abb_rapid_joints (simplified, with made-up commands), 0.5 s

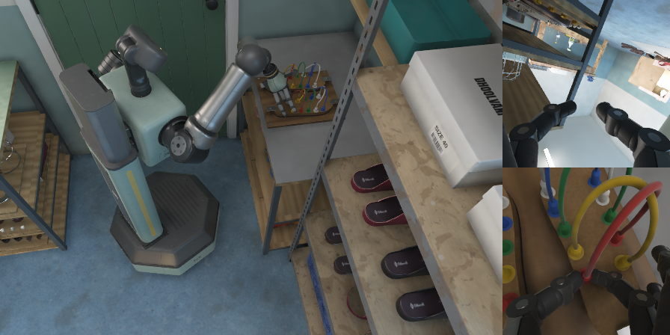R joints 134 2 -138 98 -71 16 -58, 603 -189 831, 33 -49 -81, -71 -69 13, 4, tips 0 -12 141, 23 78 145, 0 10 145, -23 78 145. L joints 35 27 -136 67 -69 42 -126, -83 306 406, -99 -9 -7, 11 -95 -30, 21, tips 0 20 145, 23 -101 130, 0 -19 147, -23 -102 129. Torso joints 481. Base. Camera -307 -932 2089, 37 39 -84, 76 -64 4
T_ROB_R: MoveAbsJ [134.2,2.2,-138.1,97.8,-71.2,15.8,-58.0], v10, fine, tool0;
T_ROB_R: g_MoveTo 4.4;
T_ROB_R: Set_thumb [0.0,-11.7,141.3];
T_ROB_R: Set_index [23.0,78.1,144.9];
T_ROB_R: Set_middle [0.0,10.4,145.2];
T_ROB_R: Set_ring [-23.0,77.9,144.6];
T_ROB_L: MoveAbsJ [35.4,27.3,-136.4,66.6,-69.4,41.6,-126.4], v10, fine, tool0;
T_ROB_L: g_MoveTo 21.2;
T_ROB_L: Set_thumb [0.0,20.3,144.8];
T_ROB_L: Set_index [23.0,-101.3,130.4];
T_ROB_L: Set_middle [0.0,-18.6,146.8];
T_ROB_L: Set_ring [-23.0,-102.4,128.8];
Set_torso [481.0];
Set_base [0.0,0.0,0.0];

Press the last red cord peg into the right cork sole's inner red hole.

T_ROB_R: MoveAbsJ [136.8,3.7,-136.6,98.2,-72.0,18.9,-60.2], v50, fine, tool0;
T_ROB_R: g_MoveTo 6.8;
T_ROB_R: Set_thumb [0.0,-12.4,141.2];
T_ROB_R: Set_index [23.0,80.0,143.9];
T_ROB_R: Set_middle [0.0,12.4,145.4];
T_ROB_R: Set_ring [-23.0,79.9,143.5];
T_ROB_L: MoveAbsJ [35.5,27.5,-136.2,67.0,-69.3,41.3,-126.2], v10, fine, tool0;
T_ROB_L: g_MoveTo 20.9;
T_ROB_L: Set_thumb [0.0,19.8,144.8];
T_ROB_L: Set_index [23.0,-103.1,129.3];
T_ROB_L: Set_middle [0.0,-18.1,146.9];
T_ROB_L: Set_ring [-23.0,-102.0,129.0];
